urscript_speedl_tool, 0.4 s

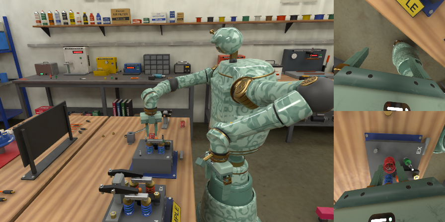R -90 499 997, 0 100 0, 98 0 18, 33. L 176 525 611, 0 100 0, -31 -1 95, 110. Base. Camera 661, 0 35 94, 100 1 0

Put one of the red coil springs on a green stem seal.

speedl(in_tool([0.000, -0.001, 0.040, 0.00, 0.00, 0.00]), a=5) # right
rq_move(202) # right
speedl(in_tool([0.000, 0.000, 0.000, 0.00, 0.00, 0.00]), a=5) # left
rq_move(0) # left
set_base([0.000, 0.000, 0.000])
